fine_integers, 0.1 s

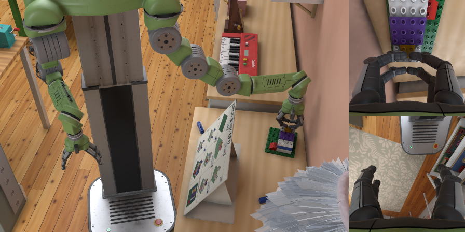R 158 -165 809, 1 -1 -100, 0 100 -1, 126, tips 18 -74 147, 18 74 147, -18 74 147, -18 -74 147. L 96 750 787, 0 -1 -100, -47 -88 1, 2, tips 19 11 130, 18 -7 131, -18 -7 131, -18 7 131. Base. Camera 1345 41 2109, -72 11 -68, 17 99 -2
15827,-16548,80949,43,31359,-83,12610,1842,-7387,14666,1842,7367,14672,-1842,7367,14672,-1842,-7369,14671,9649,75015,78708,30436,-7529,8,184,1867,1085,13048,1842,-700,13076,-1842,-698,13067,-1842,701,13088,0,0,0

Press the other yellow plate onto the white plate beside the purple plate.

15833,-16561,80942,42,31353,-73,12610,1842,-7381,14668,1842,7362,14674,-1842,7362,14674,-1842,-7362,14674,9652,74999,78718,30435,-7529,8,0,1867,685,13048,1842,-479,13071,-1842,-427,13035,-1842,429,13056,7,-15,-2
